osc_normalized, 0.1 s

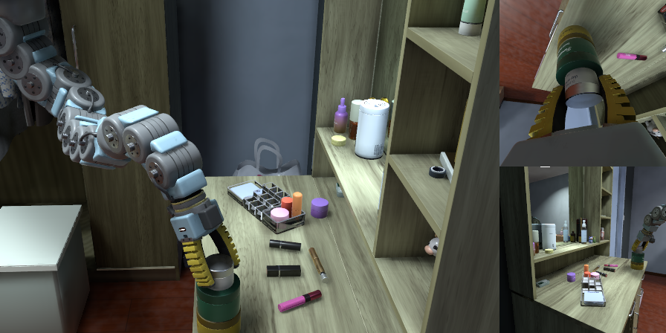R 866 -35 133, 47 5 -88, -10 99 0, 54. Base. Camera 1449 -599 761, -60 66 -45, 74 68 1

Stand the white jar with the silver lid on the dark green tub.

[0.000, 0.000, 0.000, 0.000, 0.000, 0.000, -0.73, 0.000, 0.000, 0.000]
